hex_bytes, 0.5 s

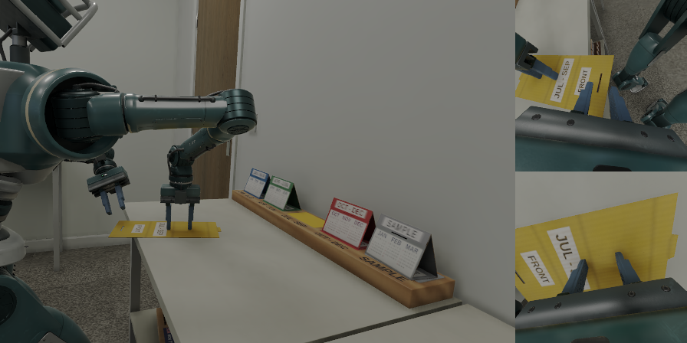R -209 327 1004, 0 100 2, 97 0 22, 50. L -399 286 1003, 45 68 -58, -89 42 -20, 30. Base. Camera 340, 1 15 99, 100 -7 0

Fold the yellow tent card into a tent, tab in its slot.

8008008008008008008AF67A84E97C7C57EC81EBAF800800800
